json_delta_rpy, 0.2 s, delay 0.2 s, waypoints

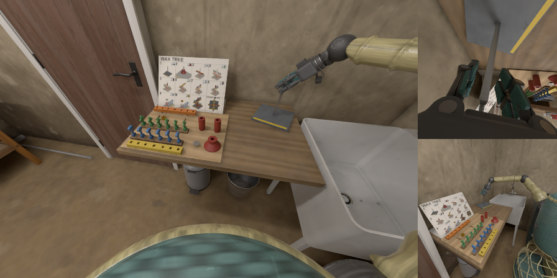R 803 -418 185, 40 51 -76, -79 62 0, 46. Base. Camera 133 -11 477, 72 -4 -69, -6 -100 0

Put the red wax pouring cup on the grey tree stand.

{"arm": {"position": {"x": -0.5, "y": 3.7, "z": 1.2}, "rotation": {"roll": -0.4, "pitch": -0.2, "yaw": 0.2}}}
